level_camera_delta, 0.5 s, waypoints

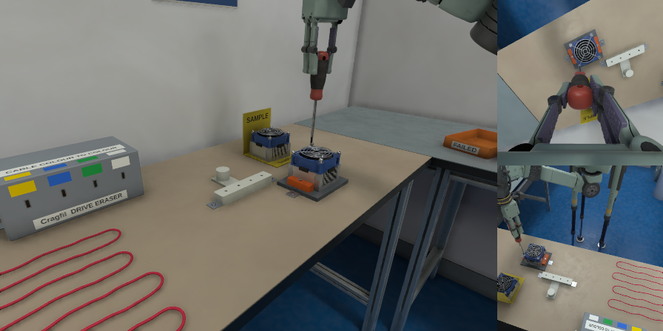R 161 52 700, 0 100 0, -94 0 -35, 33. Base. Camera 1128, 0 40 92, 100 -1 0

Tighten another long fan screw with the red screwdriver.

R500505500500598499490 B500500500
